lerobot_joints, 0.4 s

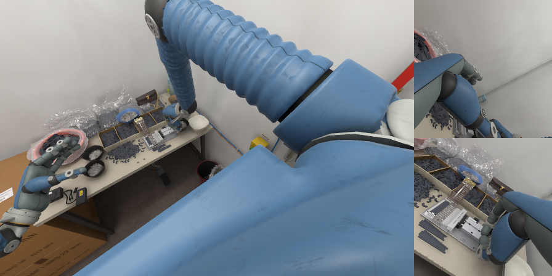R joints 105 -7 -14 91 -24 31 30, 770 -296 85, 7 -1 -100, 99 9 7, 0, tips 30 61 176, 33 89 179, 11 71 108, -19 67 96. L joints 92 26 10 89 -74 86 93, 682 175 290, 8 -99 13, -100 -8 -3, 154, tips 26 17 196, 37 -167 199, 7 -168 200, -22 -169 194. Torso joints 407. Camera 85 -45 816, 51 -39 -77, -60 -80 1
{"right_j1.pos": 105.1, "right_j2.pos": -7.4, "right_j3.pos": -13.9, "right_j4.pos": 91.1, "right_j5.pos": -24.2, "right_j6.pos": 30.7, "right_j7.pos": 29.8, "right_grip.pos": 0, "right_thumb_x.pos": 29.7, "right_thumb_y.pos": 60.6, "right_thumb_z.pos": 175.8, "right_index_x.pos": 33.1, "right_index_y.pos": 88.6, "right_index_z.pos": 178.6, "right_middle_x.pos": 11.2, "right_middle_y.pos": 70.9, "right_middle_z.pos": 108.0, "right_ring_x.pos": -18.8, "right_ring_y.pos": 66.6, "right_ring_z.pos": 95.9, "left_j1.pos": 92.3, "left_j2.pos": 26.1, "left_j3.pos": 10.2, "left_j4.pos": 88.8, "left_j5.pos": -74.4, "left_j6.pos": 85.6, "left_j7.pos": 92.8, "left_grip.pos": 100, "left_thumb_x.pos": 26.4, "left_thumb_y.pos": 17.3, "left_thumb_z.pos": 196.4, "left_index_x.pos": 37.1, "left_index_y.pos": -167.0, "left_index_z.pos": 198.5, "left_middle_x.pos": 7.0, "left_middle_y.pos": -167.6, "left_middle_z.pos": 199.6, "left_ring_x.pos": -22.1, "left_ring_y.pos": -168.6, "left_ring_z.pos": 193.6, "t1.pos": 406.9}

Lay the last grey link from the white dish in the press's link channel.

{"right_j1.pos": 104.3, "right_j2.pos": -14.4, "right_j3.pos": -12.0, "right_j4.pos": 89.9, "right_j5.pos": -18.2, "right_j6.pos": 29.1, "right_j7.pos": 28.9, "right_grip.pos": 0, "right_thumb_x.pos": 29.7, "right_thumb_y.pos": 63.3, "right_thumb_z.pos": 174.6, "right_index_x.pos": 33.0, "right_index_y.pos": 86.0, "right_index_z.pos": 177.0, "right_middle_x.pos": 11.1, "right_middle_y.pos": 71.0, "right_middle_z.pos": 108.4, "right_ring_x.pos": -18.8, "right_ring_y.pos": 66.6, "right_ring_z.pos": 96.1, "left_j1.pos": 92.3, "left_j2.pos": 26.1, "left_j3.pos": 10.2, "left_j4.pos": 88.9, "left_j5.pos": -74.4, "left_j6.pos": 85.5, "left_j7.pos": 92.8, "left_grip.pos": 100, "left_thumb_x.pos": 26.4, "left_thumb_y.pos": 17.3, "left_thumb_z.pos": 196.4, "left_index_x.pos": 37.1, "left_index_y.pos": -167.0, "left_index_z.pos": 198.5, "left_middle_x.pos": 7.0, "left_middle_y.pos": -167.6, "left_middle_z.pos": 199.6, "left_ring_x.pos": -22.1, "left_ring_y.pos": -168.6, "left_ring_z.pos": 193.6, "t1.pos": 406.9}
